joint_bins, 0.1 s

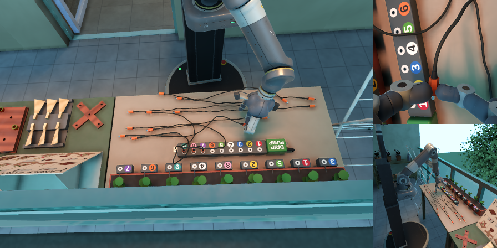R joints 14 43 38 115 121 -54 112, 586 66 94, 23 -28 -93, -89 33 -32, 3, tips 0 -16 157, 30 97 176, 0 11 160, -30 94 176. Torso joints 741. Base. Camera 961 -172 1009, -42 0 -91, 13 99 -7

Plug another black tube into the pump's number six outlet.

124 127 124 128 128 119 126 0 128 128 128 128 128 128 128 128 128 128 128 128 128 128 128 128
